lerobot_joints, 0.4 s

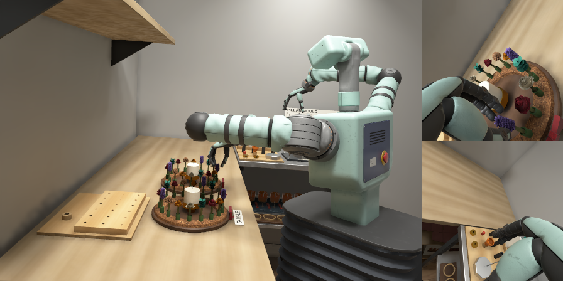R joints 16 130 5 110 131 -63 47, 457 -364 310, 0 0 -100, 100 0 0, 81, tips 13 -10 103, 18 89 104, 3 90 105. L joints 87 47 -74 118 98 -132 158, 490 111 101, 4 7 -100, -91 -42 -7, 19, tips 12 -22 105, 21 -54 106, 5 -54 106. Torso joints 224. Base. Camera -383 1085 454, 67 -71 -20, -72 -69 7
{"right_j1.pos": 15.6, "right_j2.pos": 129.6, "right_j3.pos": 5.2, "right_j4.pos": 110.3, "right_j5.pos": 130.9, "right_j6.pos": -62.9, "right_j7.pos": 46.5, "right_grip.pos": 100, "right_thumb_x.pos": 12.6, "right_thumb_y.pos": -10.3, "right_thumb_z.pos": 103.3, "right_index_x.pos": 17.8, "right_index_y.pos": 89.0, "right_index_z.pos": 104.3, "right_middle_x.pos": 3.4, "right_middle_y.pos": 89.6, "right_middle_z.pos": 105.3, "left_j1.pos": 86.8, "left_j2.pos": 46.7, "left_j3.pos": -73.9, "left_j4.pos": 118.1, "left_j5.pos": 97.5, "left_j6.pos": -132.2, "left_j7.pos": 157.6, "left_grip.pos": 24, "left_thumb_x.pos": 12.1, "left_thumb_y.pos": -22.1, "left_thumb_z.pos": 104.6, "left_index_x.pos": 20.7, "left_index_y.pos": -54.1, "left_index_z.pos": 105.6, "left_middle_x.pos": 4.9, "left_middle_y.pos": -54.1, "left_middle_z.pos": 106.1, "t1.pos": 224.3, "forward.pos": 0.0, "left.pos": 0.0, "turn_left.pos": 0.0}

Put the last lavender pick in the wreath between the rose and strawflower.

{"right_j1.pos": 15.3, "right_j2.pos": 129.7, "right_j3.pos": 5.4, "right_j4.pos": 110.3, "right_j5.pos": 130.8, "right_j6.pos": -62.7, "right_j7.pos": 46.5, "right_grip.pos": 100, "right_thumb_x.pos": 12.6, "right_thumb_y.pos": -10.3, "right_thumb_z.pos": 103.3, "right_index_x.pos": 17.8, "right_index_y.pos": 89.0, "right_index_z.pos": 104.3, "right_middle_x.pos": 3.4, "right_middle_y.pos": 89.6, "right_middle_z.pos": 105.3, "left_j1.pos": 92.1, "left_j2.pos": 52.0, "left_j3.pos": -71.5, "left_j4.pos": 119.2, "left_j5.pos": 105.6, "left_j6.pos": -133.1, "left_j7.pos": 156.3, "left_grip.pos": 37, "left_thumb_x.pos": 12.1, "left_thumb_y.pos": -18.2, "left_thumb_z.pos": 104.6, "left_index_x.pos": 19.7, "left_index_y.pos": -59.9, "left_index_z.pos": 105.6, "left_middle_x.pos": 4.9, "left_middle_y.pos": -60.5, "left_middle_z.pos": 105.2, "t1.pos": 224.9, "forward.pos": 0.0, "left.pos": 0.0, "turn_left.pos": 0.0}
